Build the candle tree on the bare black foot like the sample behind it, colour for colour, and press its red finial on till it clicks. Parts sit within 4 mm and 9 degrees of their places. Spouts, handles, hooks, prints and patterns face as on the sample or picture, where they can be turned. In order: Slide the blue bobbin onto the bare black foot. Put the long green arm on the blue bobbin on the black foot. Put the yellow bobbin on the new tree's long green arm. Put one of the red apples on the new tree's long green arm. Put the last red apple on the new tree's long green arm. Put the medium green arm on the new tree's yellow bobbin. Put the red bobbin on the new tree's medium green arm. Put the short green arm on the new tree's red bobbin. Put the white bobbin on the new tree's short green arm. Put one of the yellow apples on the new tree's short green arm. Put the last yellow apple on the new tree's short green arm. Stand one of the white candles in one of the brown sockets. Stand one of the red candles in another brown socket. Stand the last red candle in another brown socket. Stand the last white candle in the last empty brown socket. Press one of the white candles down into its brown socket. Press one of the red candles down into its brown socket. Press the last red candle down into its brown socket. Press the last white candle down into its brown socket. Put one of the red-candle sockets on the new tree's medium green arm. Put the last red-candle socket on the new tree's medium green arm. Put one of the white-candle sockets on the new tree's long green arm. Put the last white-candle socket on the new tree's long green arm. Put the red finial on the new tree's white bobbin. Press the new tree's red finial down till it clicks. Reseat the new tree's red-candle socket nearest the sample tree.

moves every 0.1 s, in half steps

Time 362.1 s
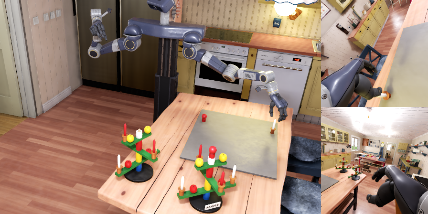C526 R418640762546574451476458413046t515516625i523577626m506578626r490540566l479539559e388686837 L679720678506600503444501583045t515483625i524423626m506423626r490460566l479461559e624689764

hold
L502516511
L506536522500498500500
L512550530
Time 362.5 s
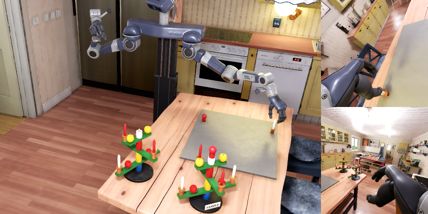C526 R418640762546574451476458413046t515516625i523577626m506578626r490540566l479539559e388686837 L679726680506600503443501582045t515483625i524423626m506423626r490460566l479461559e623691765

L512558535500498500500
L511560533500498500500
L510560531500498500500
L507556526500498500500
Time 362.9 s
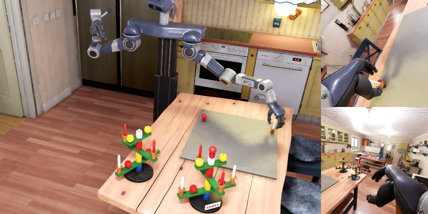C526 R418640762546574451476458413046t515516625i523577626m506578626r490540566l479539559e388686837 L682740687506600503442501581045t515483625i524423626m506423626r490460566l479461559e621699770

L505550520500498500500
L503540512
L501530506
L499516503
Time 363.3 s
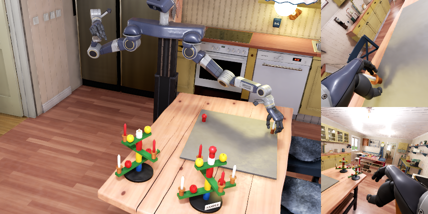C526 R418640762546574451476458413046t515516625i523577626m506578626r490540566l479539559e388686837 L682748689506600503441501581045t515483625i524423626m506423626r490460566l479461559e619702771

hold
hold
L499498503
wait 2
L497498502
hold
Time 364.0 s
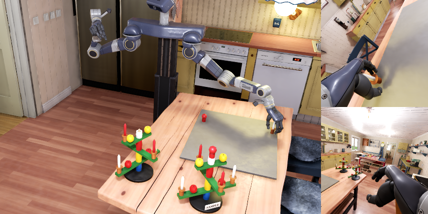C526 R418640762546574451476458413046t515516625i523577626m506578626r490540566l479539559e388686837 L682748689506600503442501581045t515483625i524423626m506423626r490460566l479461559e619703772

hold
hold
Lt500490500i500510500m500509500
Lt500486500i500513500m500512500
Lt500487500i500514500m500513500
